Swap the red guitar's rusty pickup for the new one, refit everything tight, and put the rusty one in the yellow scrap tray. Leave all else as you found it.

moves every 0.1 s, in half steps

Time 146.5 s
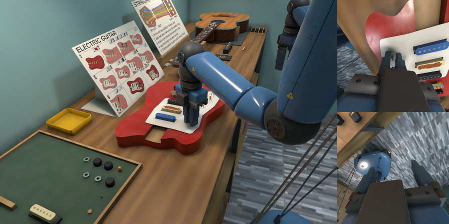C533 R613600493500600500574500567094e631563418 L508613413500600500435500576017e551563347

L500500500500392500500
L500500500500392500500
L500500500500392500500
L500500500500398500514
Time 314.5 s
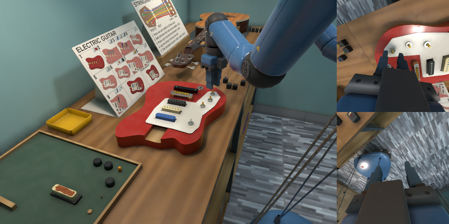C533 R614601493500600500574500567060e632563418 L533604461500600500422500438026e548552383

L498484494500444500500
L497484488500424500500
L496488484500408500500
L494492481500400500500
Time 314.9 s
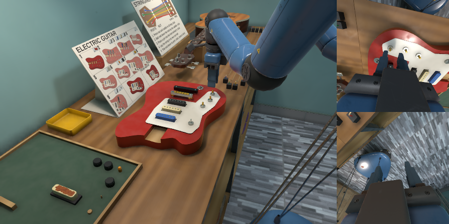C533 R614601493500600500574500567060e632563418 L532601459500600500469500405026e548553381

L494494479499398498500
L492498480499398498500
L492500480500398500500
L494500481498398501500
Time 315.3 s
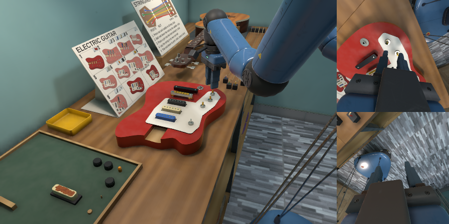C533 R614601493500600500574500567060e632563418 L531600454500600501545501411026e547554377

L495502483498398501500
L494502485500398500500
L495504487500398500500
L497506488500398500500
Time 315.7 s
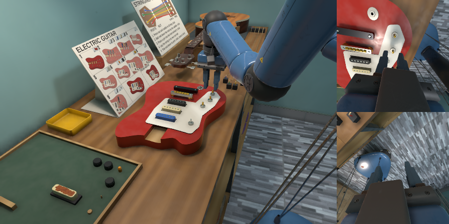C533 R614601493500600500574500567060e632563418 L529601451500600500595500468026e548556374

L499506492500400500500
L498506494500410500500
L498506496500420500500
L499504498500442500500
